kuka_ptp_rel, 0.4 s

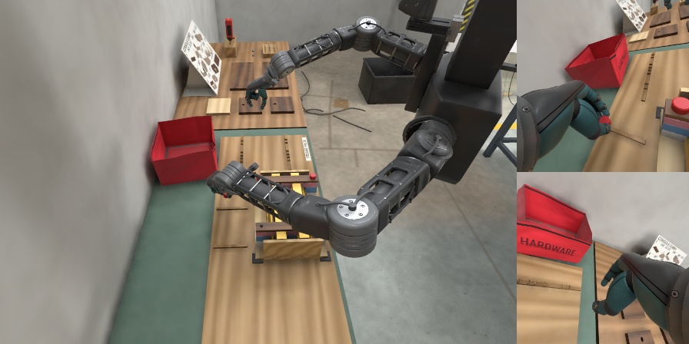R joints 103 14 -108 73 74 -58 62, 679 -5 969, 0 0 -100, 100 10 0, 21, tips 15 22 124, 15 72 125, 6 44 74, -10 40 66. L joints 103 78 -115 94 105 -39 -3, 563 419 896, -4 -18 -98, -97 26 -1, 13, tips 14 -33 124, 23 -60 126, 6 -61 125, -10 -43 56. Torso joints 282. Base. Camera 117 981 1698, 35 -62 -70, -88 -48 -1

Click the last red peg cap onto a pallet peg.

L: PTP_REL {A1 -0.65, A2 7.99, A3 4.67, A4 1.18, A5 12.47, A6 -12.68, A7 -26.21}
L: GRIP(0.0)
